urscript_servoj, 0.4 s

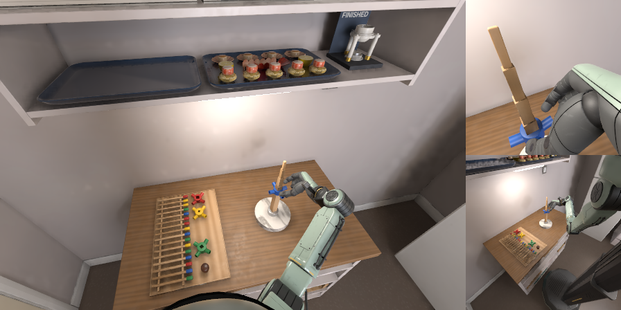R joints 51 23 87 46 -79 2, 608 -340 244, 39 57 -72, 82 -57 0, 32, tips 19 20 149, 20 91 150, 8 52 89, -13 48 79. Torso joints 822. Base. Head -11 43. Camera 111 -16 948, 72 -14 -68, -19 -98 0
servoj([0.8975, 0.3996, 1.5154, 0.7957, -1.3727, 0.0435])
rq_move(183)
set_thumb([0.019, 0.020, 0.149])
set_index([0.020, 0.091, 0.150])
set_middle([0.008, 0.052, 0.089])
set_ring([-0.013, 0.048, 0.079])
set_torso([0.822])
set_base([0.000, 0.000, 0.0000])
set_head([-0.1914, 0.7520])

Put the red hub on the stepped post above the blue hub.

servoj([0.9314, 0.5053, 1.6138, 0.8205, -1.5446, 0.1000])
rq_move(184)
set_index([0.020, 0.092, 0.150])
set_middle([0.007, 0.053, 0.089])
